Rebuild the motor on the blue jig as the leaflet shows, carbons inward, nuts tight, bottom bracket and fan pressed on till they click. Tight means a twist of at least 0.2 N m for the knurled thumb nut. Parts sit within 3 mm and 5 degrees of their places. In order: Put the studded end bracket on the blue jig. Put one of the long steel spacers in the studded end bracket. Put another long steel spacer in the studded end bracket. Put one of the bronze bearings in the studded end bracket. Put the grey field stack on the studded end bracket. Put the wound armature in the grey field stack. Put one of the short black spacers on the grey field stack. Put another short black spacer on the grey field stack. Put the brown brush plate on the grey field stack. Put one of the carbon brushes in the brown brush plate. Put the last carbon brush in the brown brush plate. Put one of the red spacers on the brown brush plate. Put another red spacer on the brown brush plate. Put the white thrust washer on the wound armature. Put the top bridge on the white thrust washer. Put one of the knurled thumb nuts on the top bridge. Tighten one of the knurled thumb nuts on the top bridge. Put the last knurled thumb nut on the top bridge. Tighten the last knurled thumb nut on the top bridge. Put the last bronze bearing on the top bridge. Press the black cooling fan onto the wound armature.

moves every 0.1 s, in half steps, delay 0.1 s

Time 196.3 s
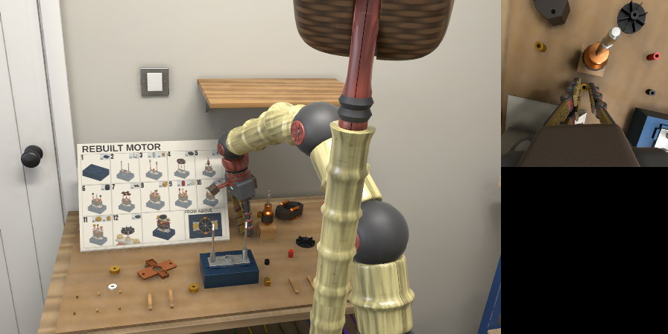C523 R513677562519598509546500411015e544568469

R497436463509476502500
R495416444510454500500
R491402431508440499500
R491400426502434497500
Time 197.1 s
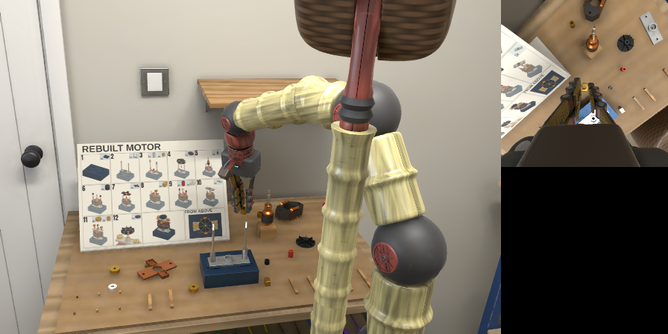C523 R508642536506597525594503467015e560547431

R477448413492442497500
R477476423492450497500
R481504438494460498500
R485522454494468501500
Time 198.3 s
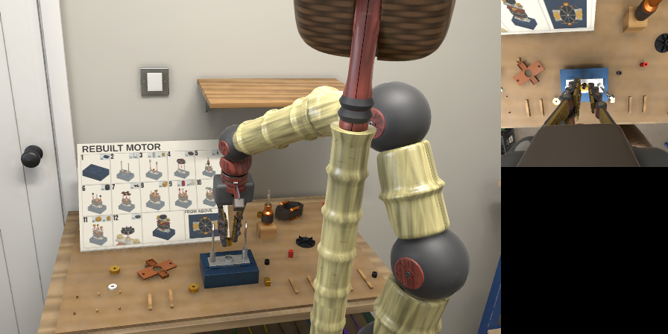C523 R500656514496598520598500522015e563547424

hold
hold
R502508497506500502500
R503520492513500502500
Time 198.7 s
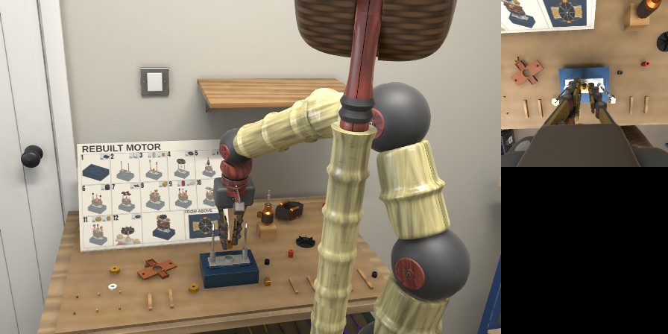C523 R501657514495598520598500521015e563547424

R503526490518500503500
R504524491516500505500
R504518495510500503500
R504510498
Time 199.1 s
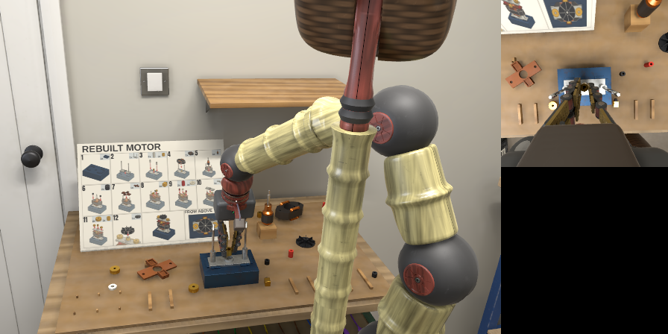C523 R501663512493595531598500521015e565548421

R504504498
R504500495
R505502494
hold
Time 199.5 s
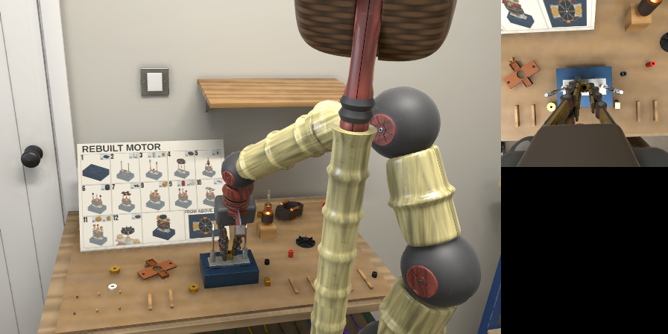C523 R501664512493594533598500521015e565548420

R503500500491500498500
R502498504485500496500
R501500506481500496500
R502502504484500495500
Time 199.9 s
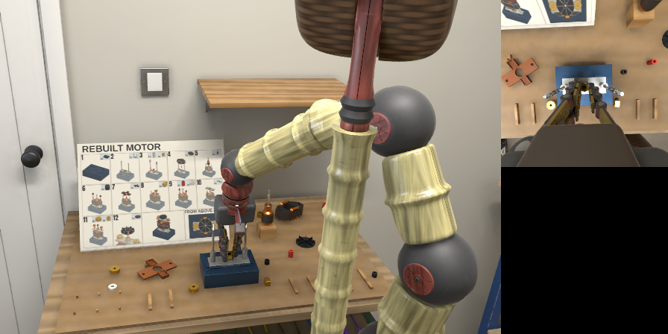C523 R501665512495597525598499521015e562548425

R502500501491500498500
R502500501
R503500500
R503500500500500500500
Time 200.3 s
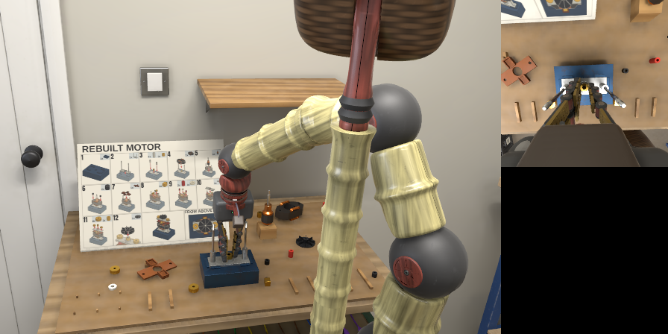C523 R501666512496598520598500521015e561548427

hold
hold
R503500500500500500510
hold
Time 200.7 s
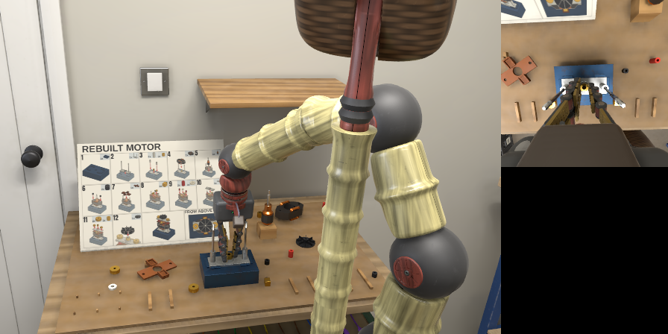C523 R501666512496598519598500521015e561548427

hold
hold
R501496498
hold
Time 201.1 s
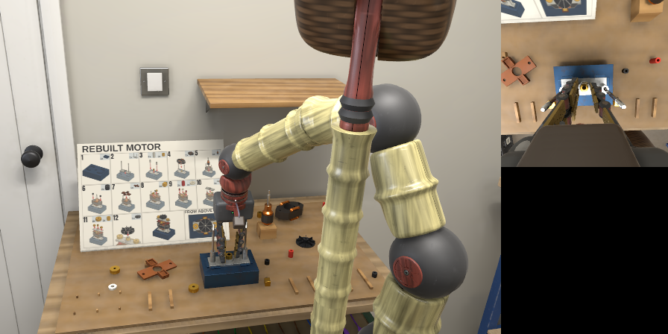C523 R501666512496598519598500521025e561549427

R501486498
R503470500
R503442500
R504412498
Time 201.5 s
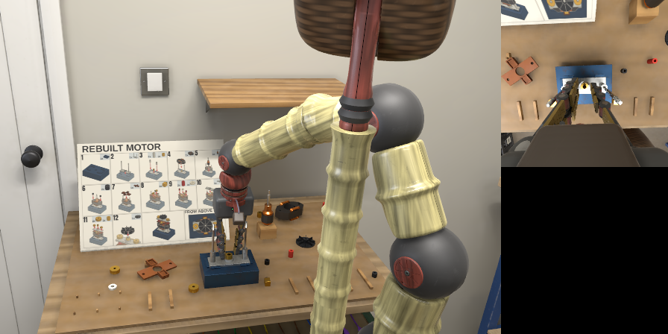C523 R501660512496598520598500521025e563548425

R503396500
R502398501
R504418508500498500500
R507444518
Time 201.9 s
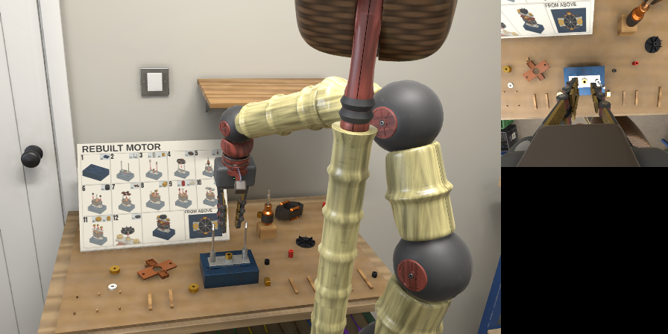C523 R501642512496598520598500522025e566545420

R514462535504496501540
R523464560509492502540
R532462584515488504540
R541464603519486504540
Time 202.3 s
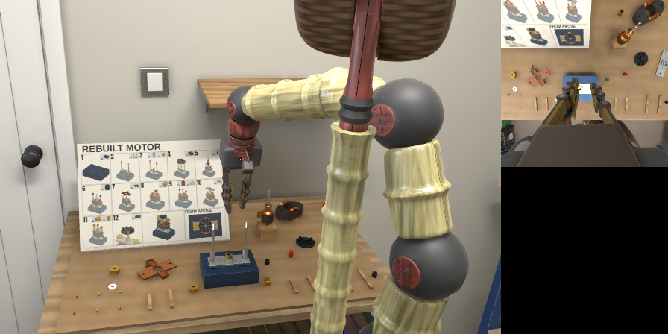C523 R504633522494597524596500526026e566545421

R549478611522484504540
R557494615525484506540
R560512614525484506540
R559524611525486506540
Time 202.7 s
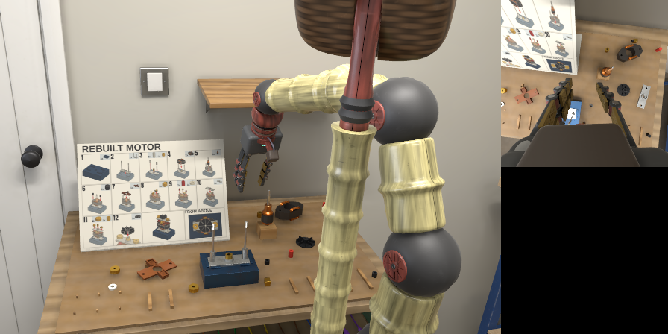C523 R515630546486592537593499537056e567545426

R556530612524486505540
R555532611522484504540
R559536609519484504540
R568544600516486502533
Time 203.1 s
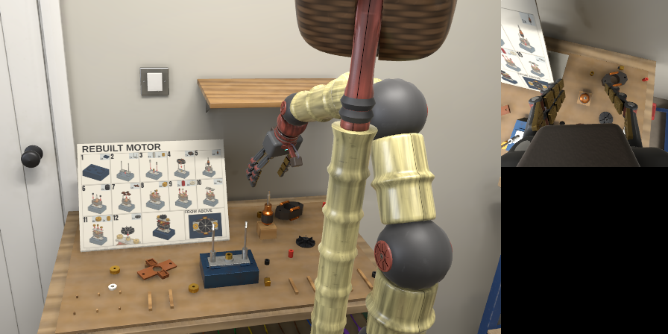C523 R527637570478585548588495548092e567548437

R573554589513486502500
R573564579512484504500
R566576562506486502500
R551584543491490498500
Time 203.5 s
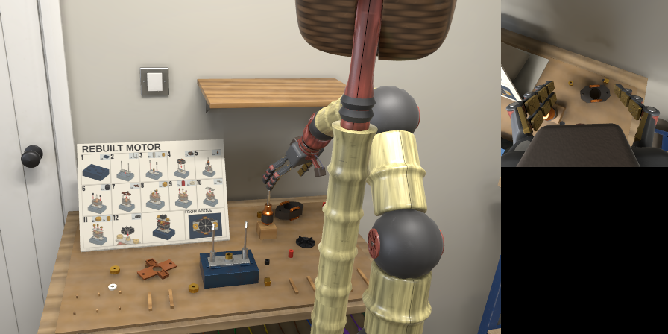C523 R542649589470580552582493557120e570555454

R531576525481494496500
R514556511478498493500
R506532499484500495500
R501510496492502497500
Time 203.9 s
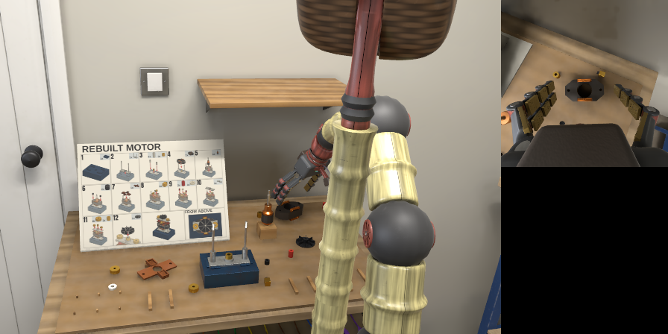C523 R549665594471588538579500561120e572564471

R501498496
hold
hold
hold
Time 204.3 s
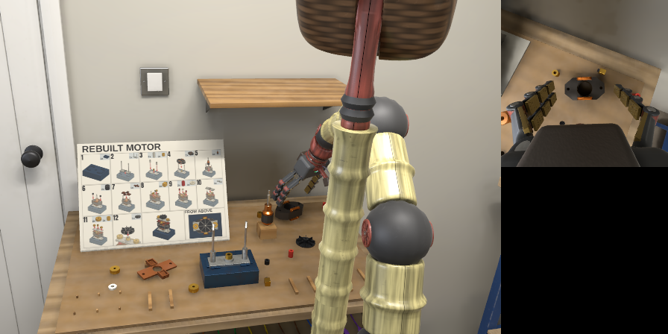C523 R549665594472588537579500561120e572564471

hold
R496496495
hold
hold
